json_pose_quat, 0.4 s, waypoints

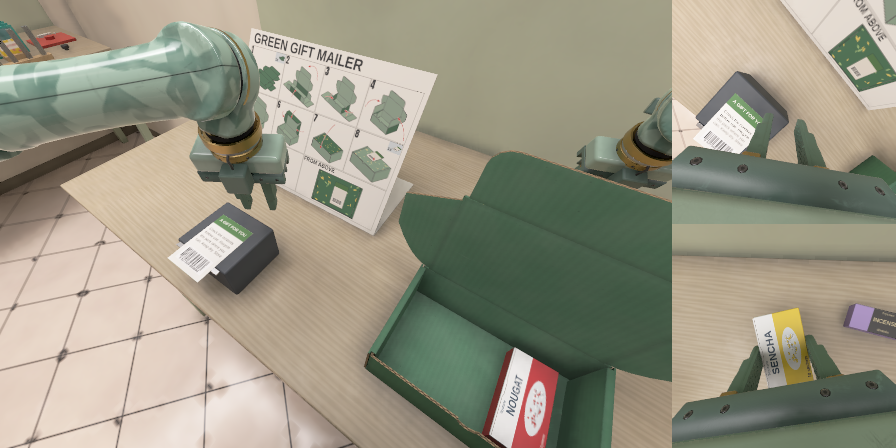R 607 -454 868, 33 -11 -94, -30 -96 1, 55. L 519 134 912, 17 1 -99, -1 -100 -1, 30. Base. Camera 207 2 1228, 64 2 -76, 3 -100 0
{"right": {"position": [0.607, -0.454, 0.868], "rotation": [0.031, 0.973, -0.146, 0.174], "gripper": 0.055}, "left": {"position": [0.519, 0.134, 0.912], "rotation": [0.006, -0.996, 0.005, -0.085], "gripper": 0.030}, "base": [0.000, 0.000, 0.000]}

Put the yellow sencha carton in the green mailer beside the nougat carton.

{"right": {"position": [0.592, -0.432, 0.871], "rotation": [0.004, 0.985, -0.003, 0.172], "gripper": 0.052}, "left": {"position": [0.520, 0.134, 0.911]}}
